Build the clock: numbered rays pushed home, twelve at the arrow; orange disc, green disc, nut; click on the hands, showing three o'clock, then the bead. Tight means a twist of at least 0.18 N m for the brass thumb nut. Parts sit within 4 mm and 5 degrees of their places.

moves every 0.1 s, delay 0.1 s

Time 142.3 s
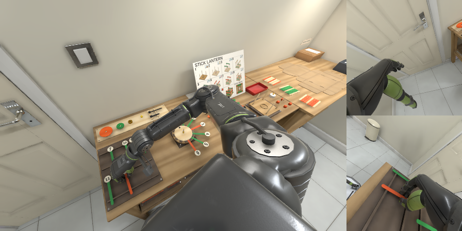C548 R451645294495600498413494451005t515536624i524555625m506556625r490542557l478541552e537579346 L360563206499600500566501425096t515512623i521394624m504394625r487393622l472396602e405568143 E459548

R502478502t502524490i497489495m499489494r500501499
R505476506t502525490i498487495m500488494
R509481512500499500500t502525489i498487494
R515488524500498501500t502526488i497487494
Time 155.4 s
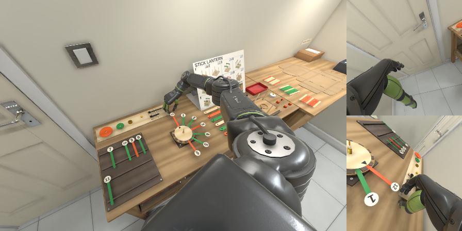C548 R498643393494600497411493454019t515530624i524563625m506565625r490540566l479539560e552572347 L360563206499600500566501425096t515512623i521394624m504394625r487393622l472396602e405568142 E459548

R503499500t500507498i499496499m500497499r500500499l500500499
R502499500t501514495i499493498m500493498r500501498l500500498
Rt499486504i501507502m500505502r500500502l500500501
Rm500504502
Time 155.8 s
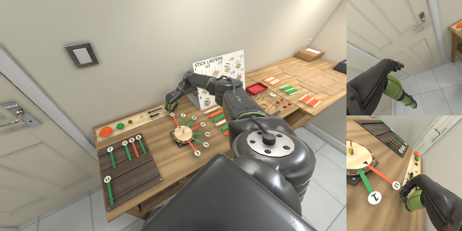C548 R499643394494600497411493456000t516544620i523556623m506558623r490541564l478539558e553572347 L360563206499600500566501425096t515512623i521394624m504394625r487393622l472396602e405568142 E459548

Rt499487504i501507502
hold
hold
R502498498
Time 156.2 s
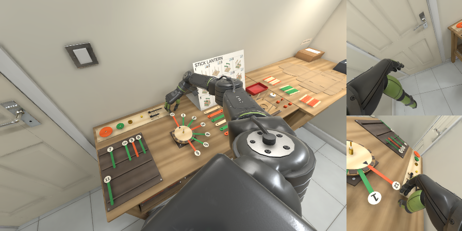C548 R499643394494600497411493456018t515530624i524563625m506563625r490540566l478539559e553572347 L360563206499600500566501425096t515512623i521394624m504394625r487393622l472396602e405568142 E459548

R502498497
R503498497
R503498498
hold
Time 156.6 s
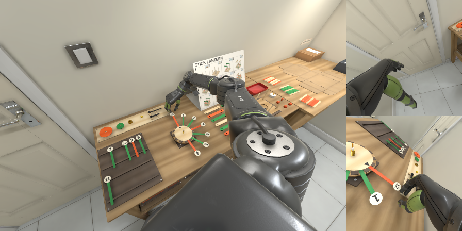C548 R500642393494600497411493456018t515530624i524563625m506563625r490540566l478539559e555571346 L360563206499600500566501425096t515512623i521394624m504394625r487393622l472396602e405568142 E459548

R501499499
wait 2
R501499498
R502499497
R502499497
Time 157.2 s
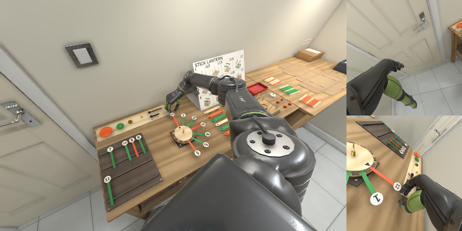C548 R500642392494600497411493456018t515530624i524563625m506563625r490540566l478539559e556571346 L360563206499600500566501425096t515512623i521394624m504394625r487393622l472396602e405568142 E459548

R502499496
R501500496
R500500497500499500500
R497500496500497500500
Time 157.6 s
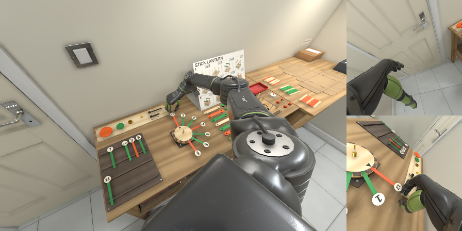C548 R500642392494600497411493456018t515530624i523563625m506563625r490540566l478539559e557571346 L360563206499600500566500425096t515512623i521394624m504394625r487393622l472396602e405568142 E459548

R495500495500496500500i501501500
R495500495500497500500
R497499495500497500500i501502500
R499499495
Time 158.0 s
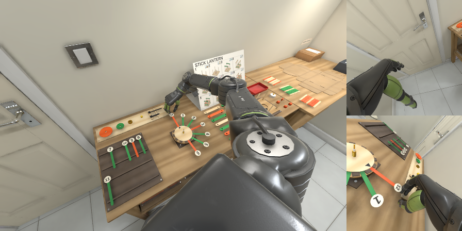C548 R498643391494600498413493452017t515530624i523562625m506563625r490540566l478539559e556571346 L360563206499600500566500425096t515512623i521394624m504394625r487393622l472396602e406568142 E459548

R501499495i501503501
R504500493i502503501
R505500490i502503501e509496500
R506500488
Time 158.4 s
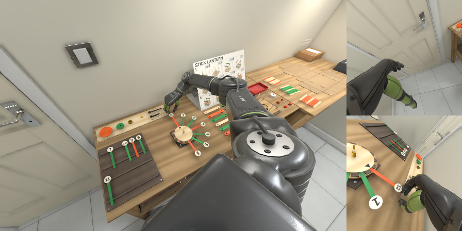C548 R498643389493600498413493452018t515530624i523563625m506563625r490540566l478539559e558570346 L361563206499600500566500425096t515512623i521394624m504394625r487393622l472396602e406568142 E459548

R507499488
R507499488
R505500490499499500500
R504500492i502503501
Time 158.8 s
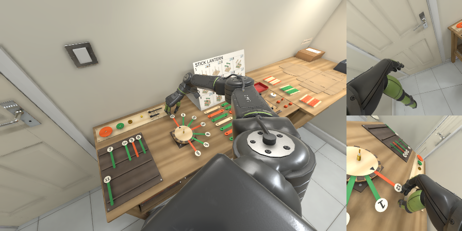C548 R500642386493600498413493452018t515530624i523563625m506563625r490540566l478539559e562569345 L361563206499600500566501425096t515512623i521394624m504394625r487393622l472396602e405568142 E459548

hold
hold
hold
Ri503503500
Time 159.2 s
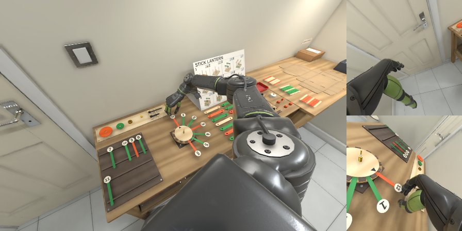C548 R500642386493600498412493452018t515530624i523563625m506563625r490540566l478539559e563569345 L361563206499600500566500425096t515512623i521394624m504394625r487393622l472396602e406568142 E459548

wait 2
R502501496i503503501
R500501499
R499500500
R499499502
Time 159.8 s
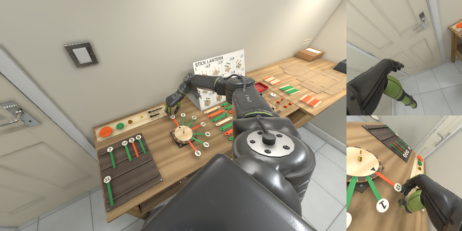C548 R499642387493600497413493452019t515530624i525564626m506563625r490540566l478539559e561570345 L361563206499600500566501425096t515512623i521394624m504394625r487393622l472396602e405568142 E459548

R499496501
R499493500i500501500
R500486500
R500482499i499499500
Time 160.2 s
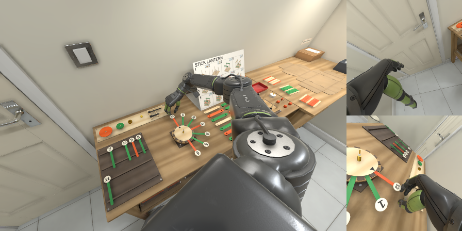C548 R499641388494600497413493451019t515530624i526565626m506563625r490540566l478539559e560569346 L360563206499600500566501425096t515512623i521394624m504394625r487393622l472396602e405568142 E459548

R497484494i499499500
R493491487i498498499
R486495477
R479498466i499498500e512493497
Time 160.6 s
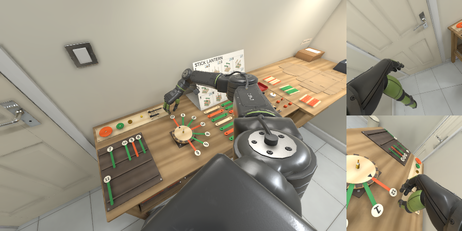C548 R496635384494600497413493451018t515530624i524564625m506563625r490540566l478539559e565566345 L360563206499600500566501425096t515512623i521394624m504394625r487393622l472396602e405568143 E459548

R472499455t500505499i500497500m500498500r500500499l501500499e510493498
R467499447t500502500i500498500m500499500r499500500l501500500e506495499
R465499443t500504499m500498499r500500499
R464498443t500498500m500501500r500500501l500500501
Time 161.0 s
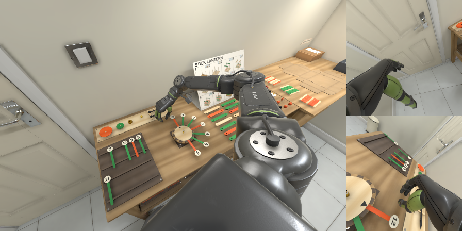C548 R484635363494600497413494451014t515533624i524561625m506562625r490540566l479539559e567564345 L360563206499600500566500425096t515512623i521394624m504394625r487393622l472396602e405568143 E459548

R464499443t500499500m500500501
R465499443m500500501e481499506
R465498444e475499507
R464498443e468499508
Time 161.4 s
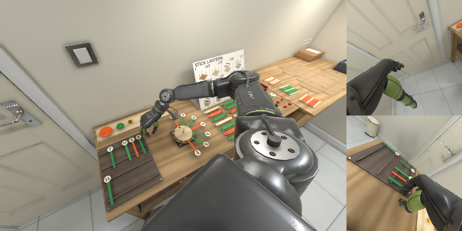C548 R466635335494600498413494451015t515532624i524561625m506562626r490540567l479539560e560564347 L360563206499600500566501425096t515512623i521394624m504394625r487393622l472396602e405568143 E459548

R464499442
R465499443
R465499443
R466499445
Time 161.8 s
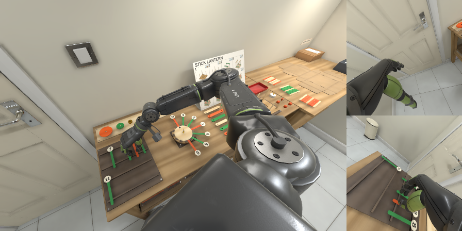C548 R452635313495600498413494451015t515532624i524561625m506561626r490540567l479539560e541565349 L360563206499600500566500425096t515512623i521394624m504394625r487393622l472396602e405568143 E459548

R467499447
R471500453e454514490
R477503462
R484506473500500500500
